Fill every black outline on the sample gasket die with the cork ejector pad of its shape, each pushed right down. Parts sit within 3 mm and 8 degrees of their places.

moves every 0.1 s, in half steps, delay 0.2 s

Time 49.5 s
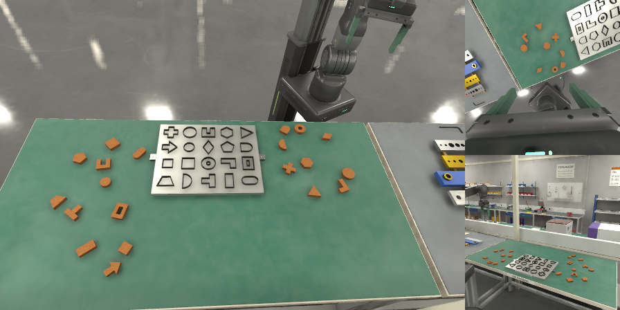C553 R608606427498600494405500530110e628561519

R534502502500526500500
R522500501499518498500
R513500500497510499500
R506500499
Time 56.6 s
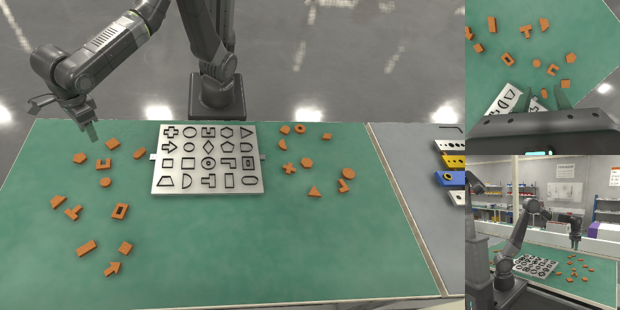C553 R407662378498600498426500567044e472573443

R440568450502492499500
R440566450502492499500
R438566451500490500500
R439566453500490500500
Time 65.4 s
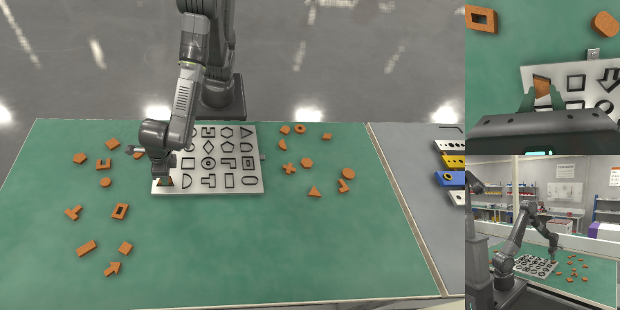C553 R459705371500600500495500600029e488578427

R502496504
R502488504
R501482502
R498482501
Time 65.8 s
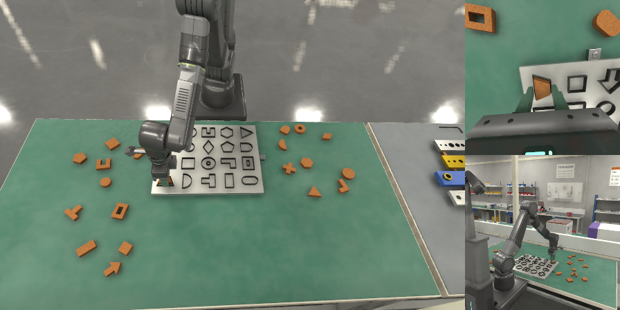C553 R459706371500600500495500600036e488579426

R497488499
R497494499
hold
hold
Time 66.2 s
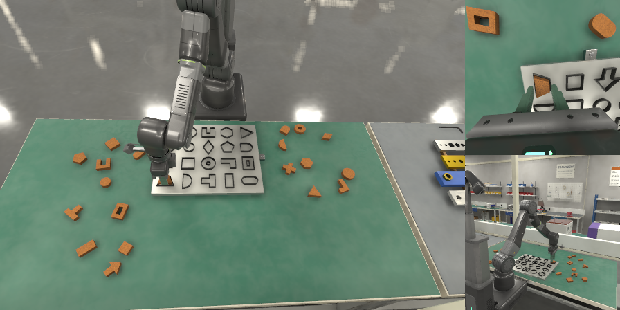C553 R459703371500600500495500600036e488578428

R501498502498500501476
hold
hold
hold
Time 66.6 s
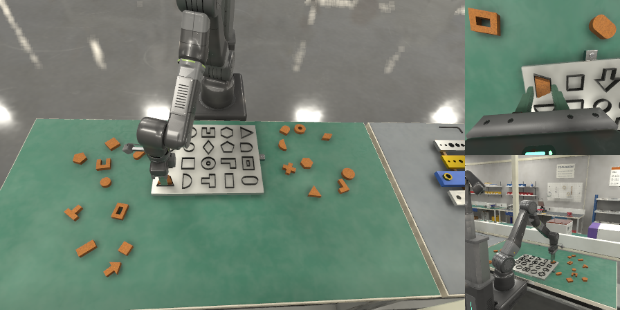C553 R459703370500600500495500600036e488577428

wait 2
R501500502
R501508502
R501516502
R501516502
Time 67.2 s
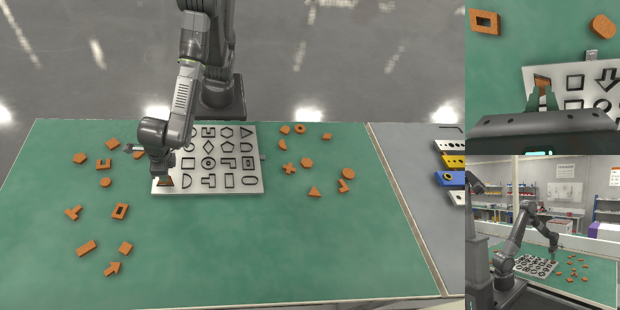C553 R459703370500600500495500600012e488577428

R501516502
R501522502
R501526502
R501532502
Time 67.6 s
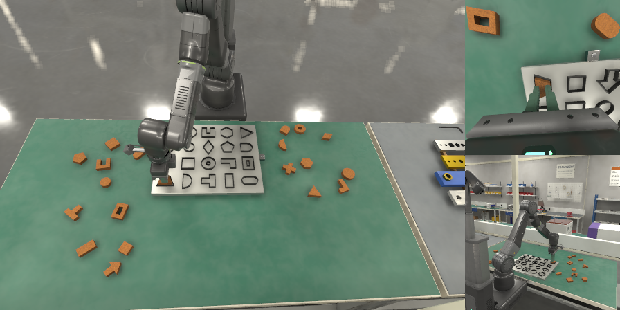C553 R459704370500600499495501600012e488578427

R501536502
R501532502
hold
hold
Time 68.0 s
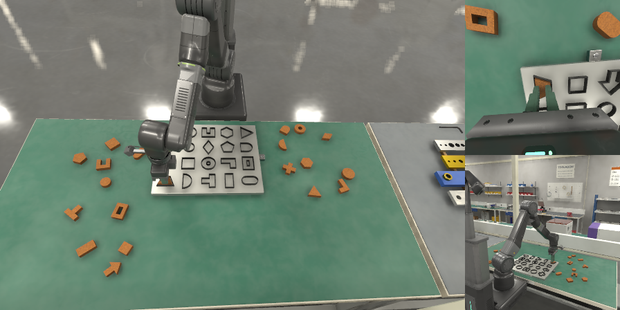C553 R459706370500600499495501600012e487579426

R501524502
R499512503502500499540
R494492501500502500540
R482472495500506500540
R458466484500512500540
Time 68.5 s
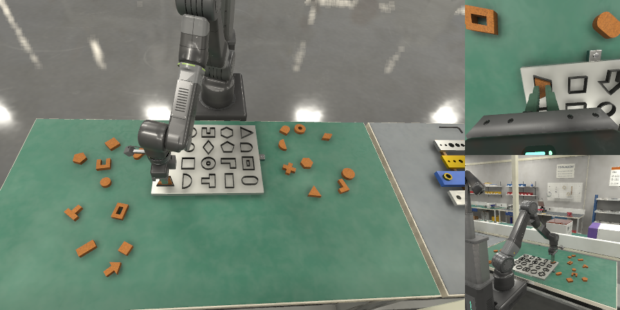C553 R459706370500600500495500600012e487579426

R435474473500518500540
R416488466500522500525
R408496463500524500500
R406500462499526503500
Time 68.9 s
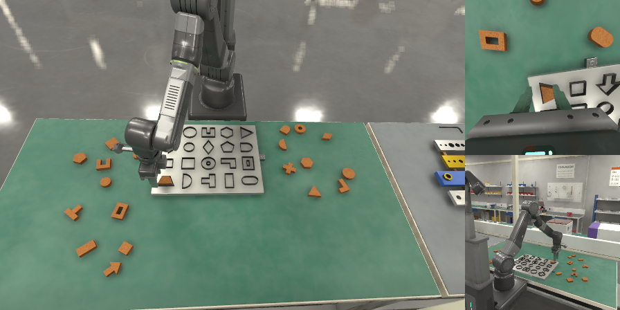C553 R450700367500600500503500600052e484579426

R406498462499526503500
R406498464498526501500
R406498464500526500500
R406498462500526500500
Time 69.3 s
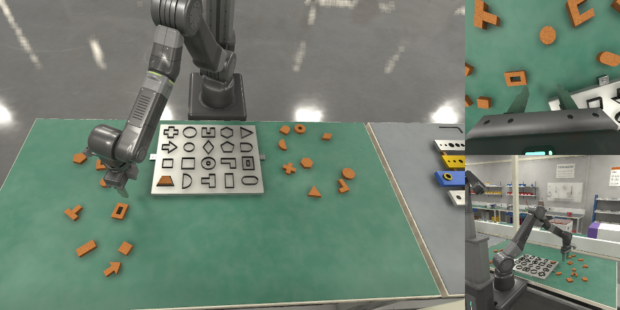C553 R430700358500600500522500598056e473587420

R406500462498526501500
R409500465499526503500
R414500467499524503500
R427502470500520500500
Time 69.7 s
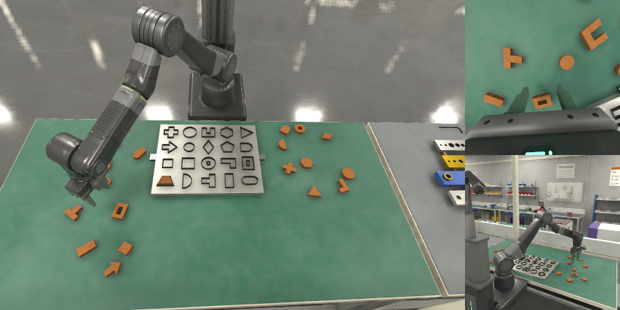C553 R409700350501600500540500591056e461598413

R444504477500516500500
R465504485498510501500
R484500494
R496498500499502503500
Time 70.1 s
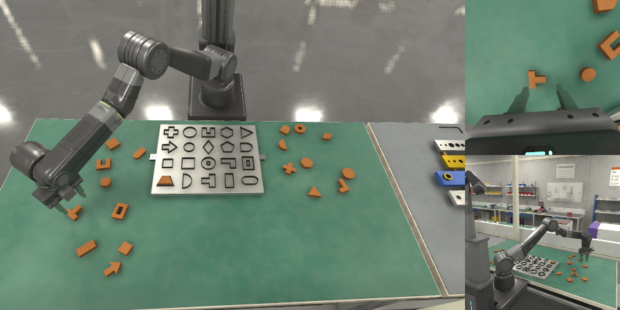C553 R393701343500600501554499584056e452611408

hold
R503498501500500500500
R501498502
hold
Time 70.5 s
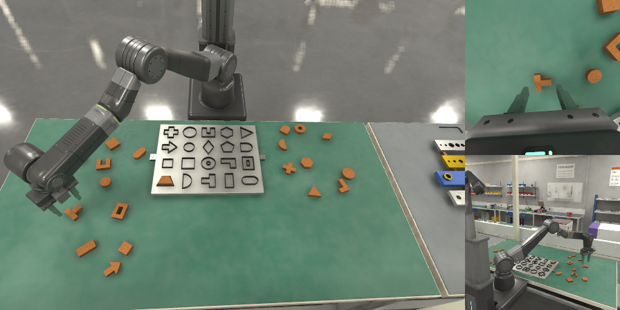C553 R391701342499600500556500583056e451613407

hold
R503504501
R503512501
R505526502
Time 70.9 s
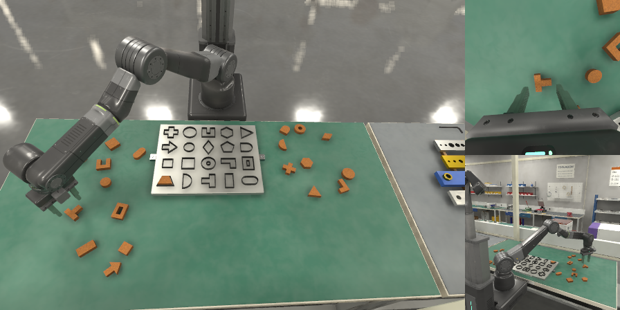C553 R390701342500600500556500583056e450613407

R505534502
R503536501
R501532502
R502522504
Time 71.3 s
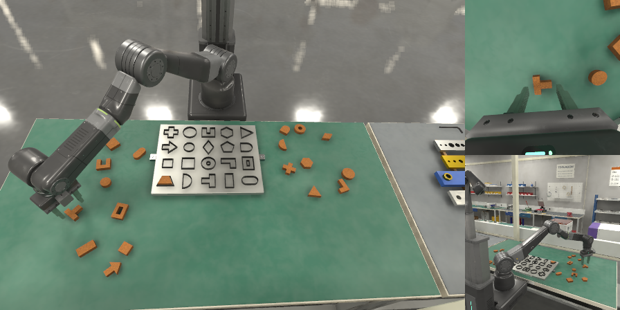C553 R391706342500600500556500583056e450615406

R502510504
hold
hold
R503498501500500500460
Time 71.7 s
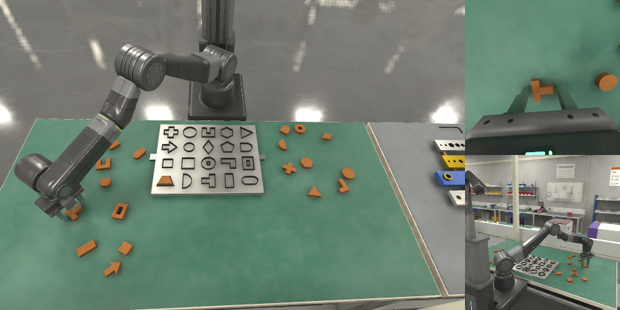C553 R391712342500600500556500583056e449617405

R503498501500500500460
R503498501500500500460
hold
R501496502500500500460
R501496502500500500490
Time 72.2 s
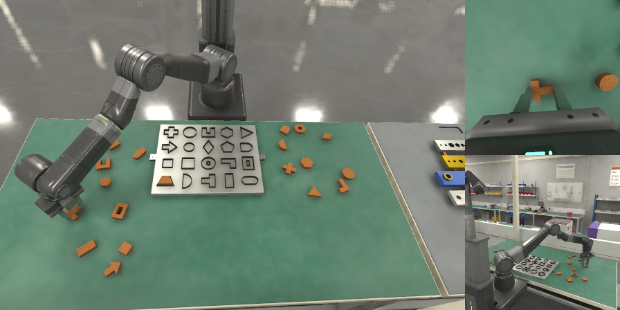C553 R391712342500600500556500583041e449617405

R501498502500500500490
R502498504500500500490
hold
R503498501
hold
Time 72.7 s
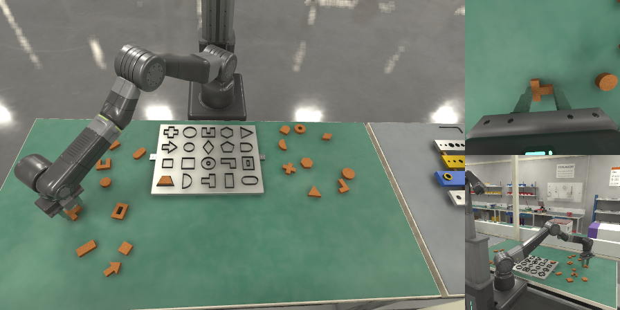C553 R391712342500600500556500583041e449617405

hold
hold
R502484504
R506470504498498501500
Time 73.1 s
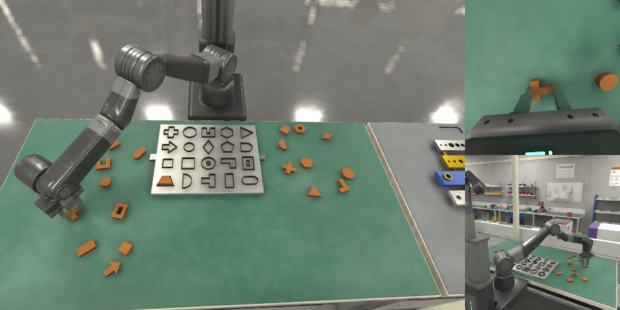C553 R391712342500600500556500583041e449618405

R519452507498490501500
R534444511500480500500
R549452515500472500500
R558470517500466500500
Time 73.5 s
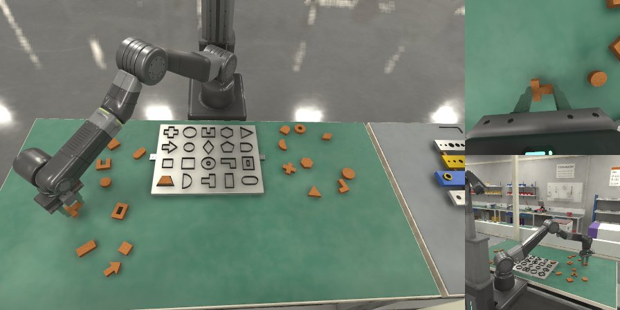C553 R393705343500600500552500586041e451613406

R564484519502462499500
R565492521500462500500
R565498521500462500500
R565498521500462500500
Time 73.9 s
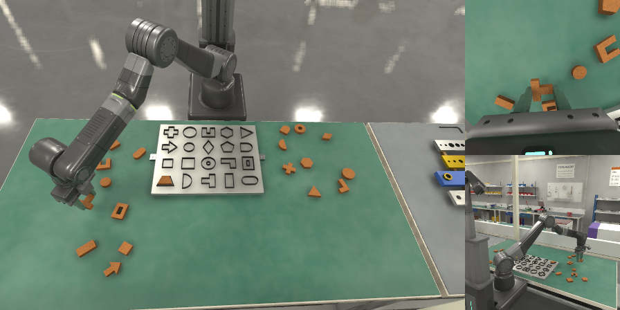C553 R406699346500600500528500596041e458602411

R566498520502462499500
R565498521500462500500
R564498519500460500500
R565498521500460500500
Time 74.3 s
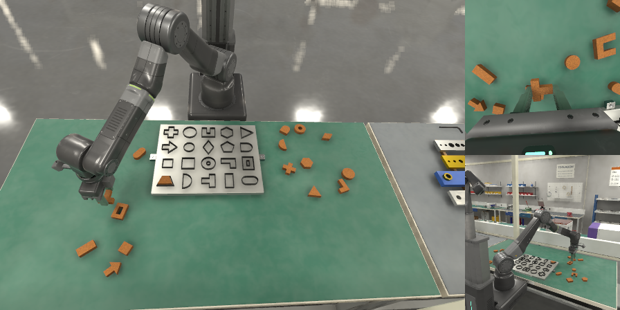C553 R419699350500600500500500600041e466594414

R565498521500462500500
R565498521500462500500
R564498519502462499500
R566498518500462500500
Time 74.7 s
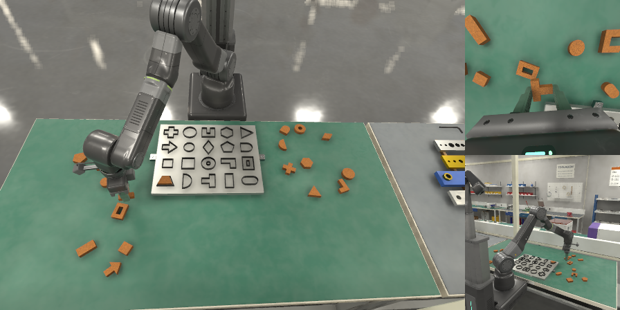C553 R433700354499600500471500596041e474588418

R565498521499462498500
R565498521499462498500
R565498521500462500500
R565498521500462500500
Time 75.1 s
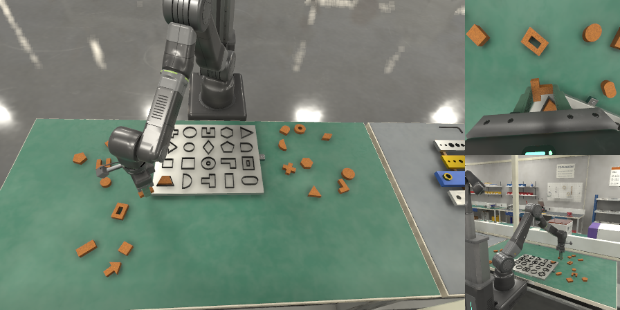C553 R445700358500600500448500585041e481583421

R565498521500462500500
R564500519502462499500
R564498519502462499500
R564498519500462500500
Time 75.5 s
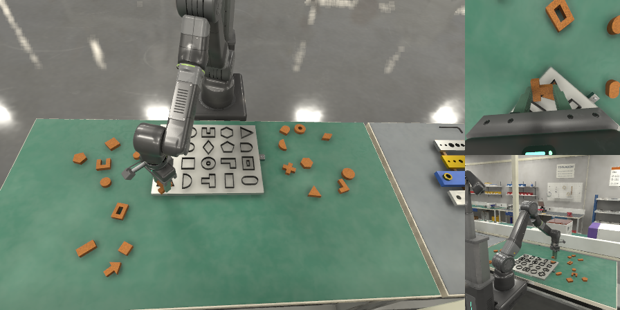C553 R459700362500600500426500567041e488579425

R565498521500462500500
R565498521500462500500
R562500520499462498500
R562498520499462498500
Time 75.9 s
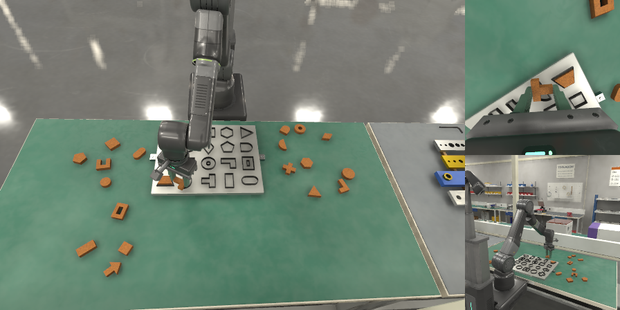C553 R472699366499600500410499543041e495576429

R562500520500462500500
R562502520500464500500
R551506516500468500500
R540510515500474500500
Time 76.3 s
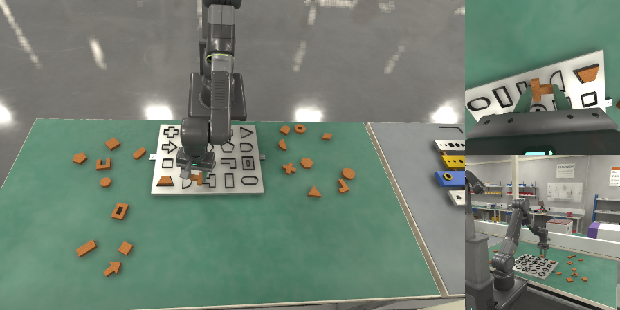C553 R488700370499600500401499512041e501574432

R526510508500484500500
R514506507501492497500
R504502505
R501500502500500500500
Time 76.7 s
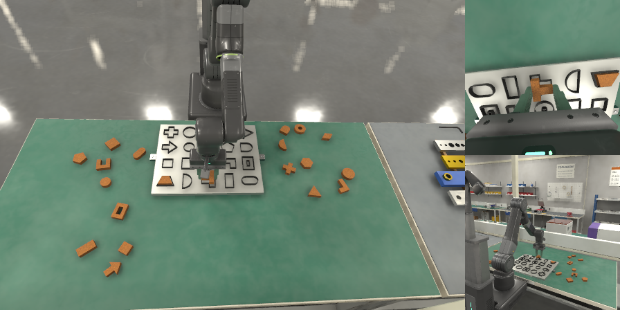C553 R495702372499600500400499496041e505574433

hold
hold
hold
hold
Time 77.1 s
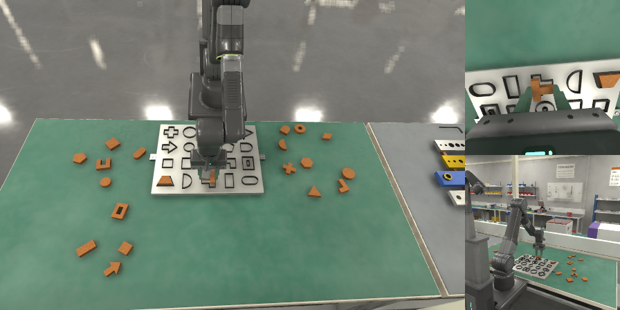C553 R496702373500600500400500495041e506574433

hold
R499500503
R499504503
R499510503
R499514503
R499514503
R501512502
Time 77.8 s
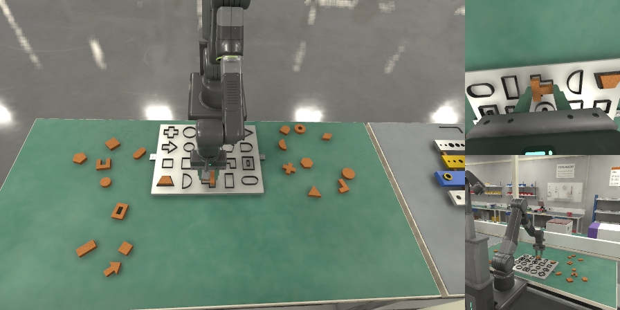C553 R495704373500600500400500495041e506574432

R501508502
R501504502500500500510
R501504502500500500508
hold
hold
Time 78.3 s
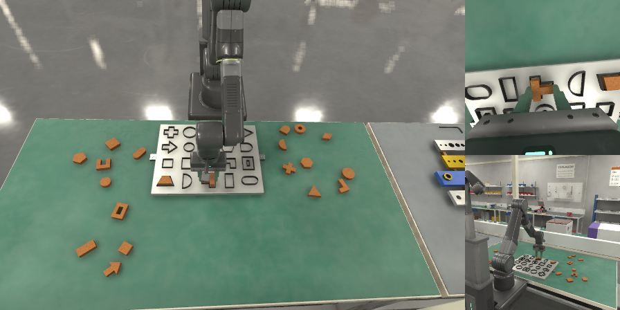C553 R495706373500600500400500495041e506575430

hold
hold
R499496503
R499486503
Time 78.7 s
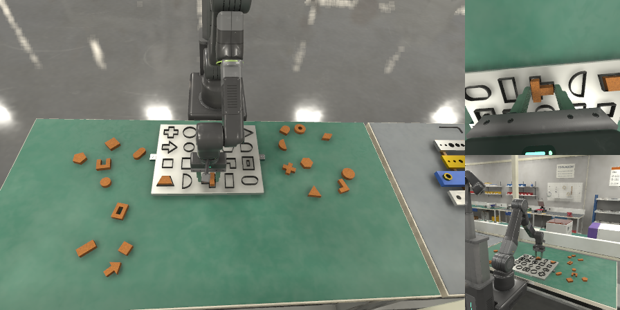C553 R495707373500600500400500495049e506576430

R501476502
R505478502
R510488502
hold
